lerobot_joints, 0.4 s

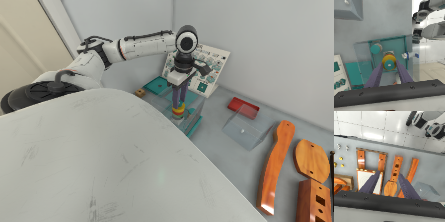R joints 111 64 -100 110 96 -85 29, 469 -298 259, 20 6 -98, -28 96 0, 67. L joints 64 71 -57 116 86 -101 149, 387 347 185, -1 0 -100, -96 -29 1, 46. Torso joints 385. Base. Head 54 49. Camera 115 63 571, 38 53 -75, 81 -58 0
{"right_j1.pos": 110.8, "right_j2.pos": 64.4, "right_j3.pos": -99.9, "right_j4.pos": 109.8, "right_j5.pos": 95.7, "right_j6.pos": -84.5, "right_j7.pos": 29.1, "right_grip.pos": 53, "left_j1.pos": 63.9, "left_j2.pos": 71.4, "left_j3.pos": -57.0, "left_j4.pos": 116.3, "left_j5.pos": 86.4, "left_j6.pos": -101.4, "left_j7.pos": 149.3, "left_grip.pos": 36, "t1.pos": 384.8, "forward.pos": 0.0, "left.pos": 0.0, "turn_left.pos": 0.0, "pan.pos": 54.4, "tilt.pos": 48.9}

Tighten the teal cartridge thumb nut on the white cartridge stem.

{"right_j1.pos": 110.8, "right_j2.pos": 64.4, "right_j3.pos": -99.9, "right_j4.pos": 109.8, "right_j5.pos": 95.7, "right_j6.pos": -84.5, "right_j7.pos": 29.1, "right_grip.pos": 53, "left_j1.pos": 63.9, "left_j2.pos": 71.3, "left_j3.pos": -56.9, "left_j4.pos": 116.3, "left_j5.pos": 86.4, "left_j6.pos": -101.4, "left_j7.pos": 150.2, "left_grip.pos": 22, "t1.pos": 384.8, "forward.pos": 0.0, "left.pos": 0.0, "turn_left.pos": 0.0, "pan.pos": 54.4, "tilt.pos": 48.9}
